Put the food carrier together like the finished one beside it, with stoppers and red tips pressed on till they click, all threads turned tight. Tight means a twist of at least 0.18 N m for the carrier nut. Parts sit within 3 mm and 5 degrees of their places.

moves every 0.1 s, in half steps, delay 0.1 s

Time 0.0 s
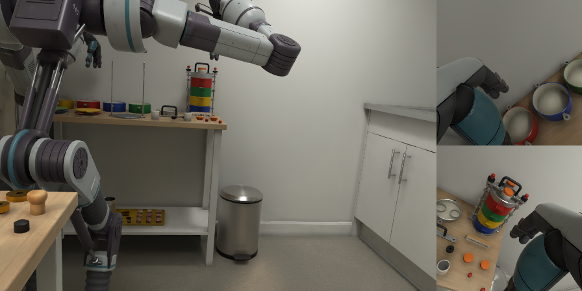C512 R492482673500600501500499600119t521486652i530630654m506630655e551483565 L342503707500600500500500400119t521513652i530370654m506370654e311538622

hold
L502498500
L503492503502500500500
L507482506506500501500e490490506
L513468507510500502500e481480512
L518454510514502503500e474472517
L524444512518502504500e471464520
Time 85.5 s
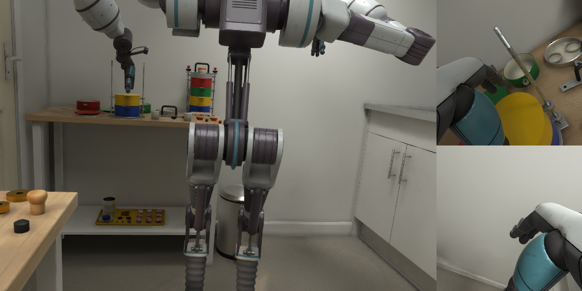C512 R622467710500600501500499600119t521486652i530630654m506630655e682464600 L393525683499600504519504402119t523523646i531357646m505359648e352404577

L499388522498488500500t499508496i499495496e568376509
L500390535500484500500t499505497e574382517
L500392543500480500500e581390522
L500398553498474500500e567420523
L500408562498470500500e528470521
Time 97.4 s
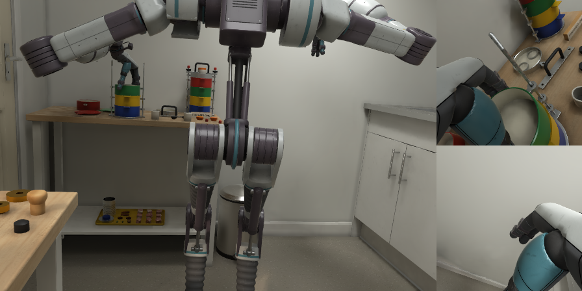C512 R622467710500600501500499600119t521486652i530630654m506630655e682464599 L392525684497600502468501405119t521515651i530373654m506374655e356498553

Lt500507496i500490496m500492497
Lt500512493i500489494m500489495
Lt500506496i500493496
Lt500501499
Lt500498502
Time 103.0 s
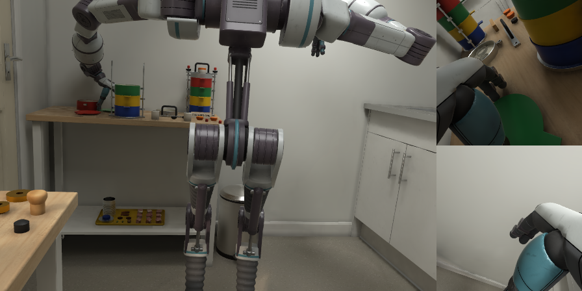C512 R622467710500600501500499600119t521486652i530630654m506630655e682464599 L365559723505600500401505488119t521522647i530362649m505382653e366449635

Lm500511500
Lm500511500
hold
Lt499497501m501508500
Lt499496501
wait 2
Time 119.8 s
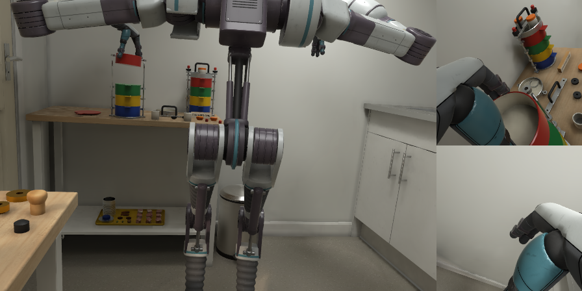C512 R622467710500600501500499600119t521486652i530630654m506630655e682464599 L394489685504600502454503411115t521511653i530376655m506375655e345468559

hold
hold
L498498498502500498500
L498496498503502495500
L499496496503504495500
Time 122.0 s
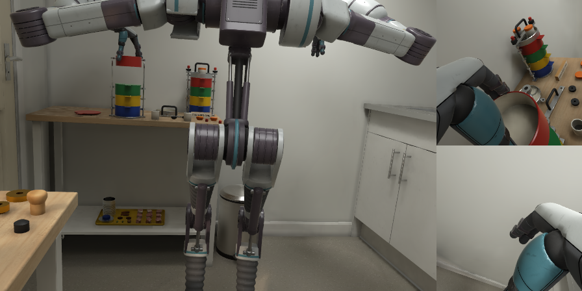C512 R622467710500600501500499600119t521486652i530630654m506630655e682464599 L393490684511599507450512414116t521511653i530375655m506374655e347475555

L500504500e498494498
L500504500
L500506500t501474505i497509502m502511501
L500510500
L500512500
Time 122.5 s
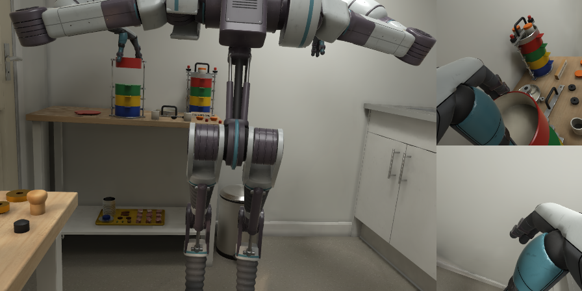C512 R622467710500600501500499600119t521486652i530630654m506630655e682464599 L393492684511599507450512414116t521511653i530375655m506374655e347475554

L500510500
hold
hold
hold
L500518498500500502500
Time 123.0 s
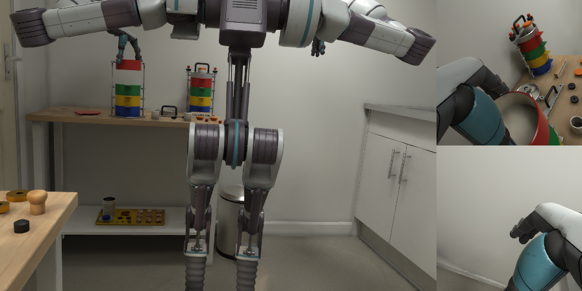C512 R622467710500600501500499600119t521486652i530630654m506630655e682464599 L393494684512599507450512414116t521510653i529375655m506374655e347476554

L500538498
L500554500502500502500
L500556500
L500552498
L500542500
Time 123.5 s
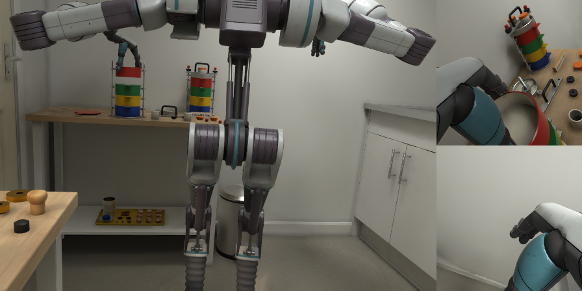C512 R622467710500600501500499600119t521486652i530630654m506630655e682464599 L393504684510599508450512414116t521510653i529375655m506374655e348479552

L500530500
L500518500
L500508500
hold
Li499508502m501512500
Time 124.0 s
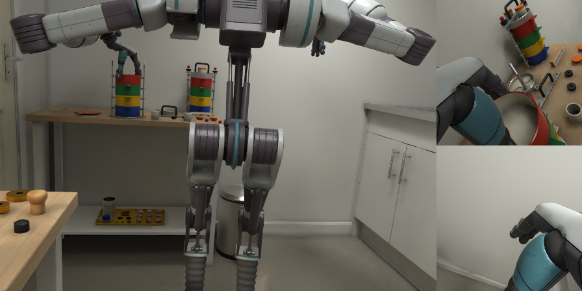C512 R622467710500600501500499600119t521486652i530630654m506630655e682464599 L393511684510599508450512414115t521510653i529375655m506374655e349481550

hold
L500502500t500481504i499506502m501509501
Lt500494502i500502501m500503501
Lt500501500i500499500m500500501
Lm500499500
Lt500501500
Lt500501500i500499500m500499500
Lt500503499i500497499m500497499
Lt500509496i500492496m500494497
Lt500510495i500487494m500491495
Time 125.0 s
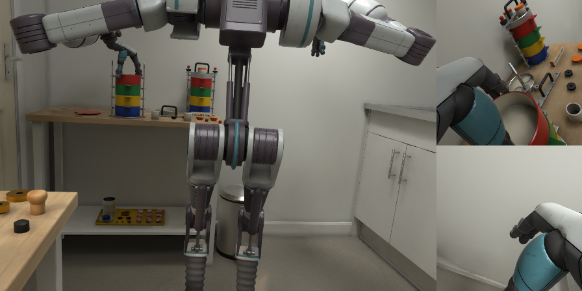C512 R622467710500600501500499600119t521486652i530630654m506630655e682464599 L393511684510599508450512414119t521513652i529373654m506371655e349481550

hold
Lt500503498i501490495
Lt502501499m500498499
Lt500499500
hold
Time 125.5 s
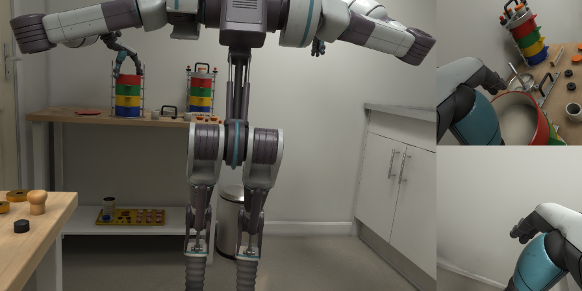C512 R622467710500600501500499600119t521486652i530630654m506630655e682464599 L393511684510599508450512414119t522522647i530364651m506362650e349481550

L500496500t499500500
L496478499e496488499
L487458501500496502500e495486503
L464460504500482502500e498494498
L439478505498470502500
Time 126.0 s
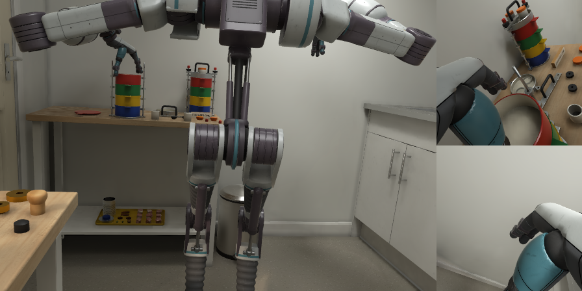C512 R622467710500600501500499600119t521486652i530630654m506630655e682464599 L391506684509599508452511413119t521521648i530364651m506362650e349479550

L423508503495464503500i500495497
L421528507497464503500i500495497
L423554507497464503500i500495497
L425572506497464503500
L429582506497466503500
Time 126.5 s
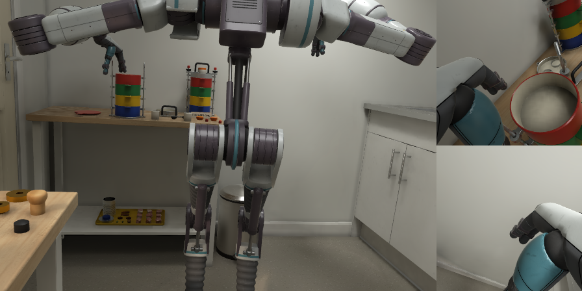C512 R622467710500600501500499600119t521486652i530630654m506630655e682464600 L374510685506600507478508403119t521522648i530364651m506362650e350483547

L431586505499468504500
L431586505499468506500e507512487
L429586505499466506500e506510491
L431582507501468504500
L435582506501470504500
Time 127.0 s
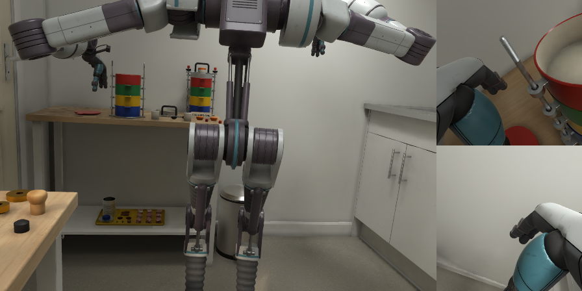C512 R622467710500600501500499600119t521486652i530630654m506630655e682464599 L355531687501600506508506400119t521522648i530364651m506362650e352486544

L454568504501478504500
L473552502499486504500
L490530500
hold
hold
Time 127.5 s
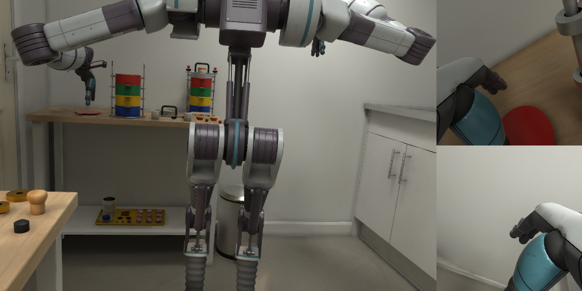C512 R622467710500600501500499600119t521486652i530630654m506630655e682464599 L345546687498600505524506403119t521522648i530364651m506362650e353490545

hold
L500516500502500500500
L500532500
L500544498
L502544500
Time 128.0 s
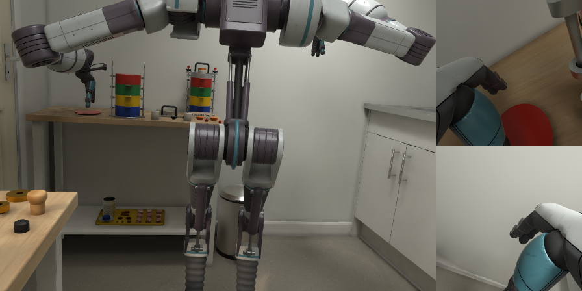C512 R622467710500600501500499600119t521486652i530630654m506630655e682464599 L345551687498600506524507403119t521522648i530364651m506362650e354492544

L502542498e502506500
L500534500
L500520498
hold
L502504500
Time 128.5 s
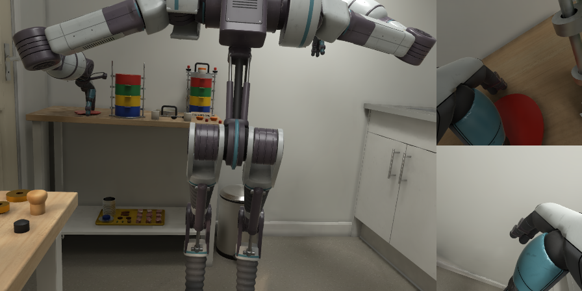C512 R622467710500600501500499600119t521486652i530630654m506630655e682464599 L345558687498600506524506403119t521522647i530364651m506362650e354493545

hold
L500504500i500498498m500508504
Li500498498m500514502
Li500497498m499514502
Li500496497m499514501
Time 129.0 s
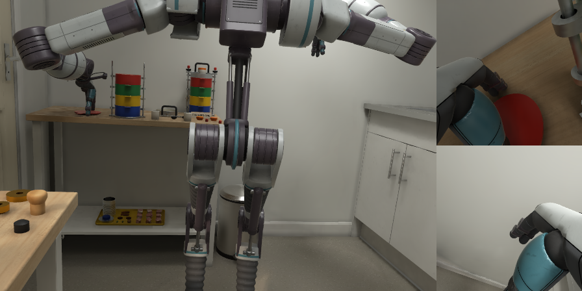C512 R622467710500600501500499600119t521486652i530630654m506630655e682464599 L345559687498600505524506403119t521522647i529366652m506372652e354493545

Li501495497m500512501
Li501495497m500512501
Li501495497m500511501
Li500495497m500512500
Li500495497m500512500
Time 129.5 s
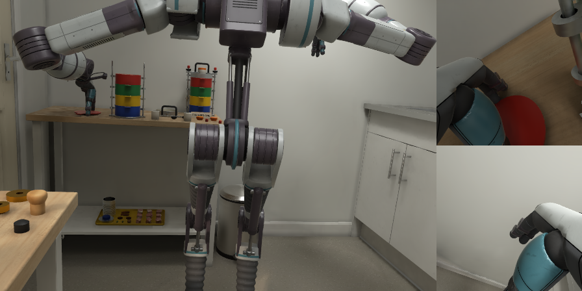C512 R622467710500600501500499600119t521486652i530630654m506630655e682464599 L345559687498600506524506403119t521524647i530367652m505386654e354493545

Li500495497
Lt499496501i500495497
Lm501509499
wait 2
Li500495497
hold
L500498500
L500496500
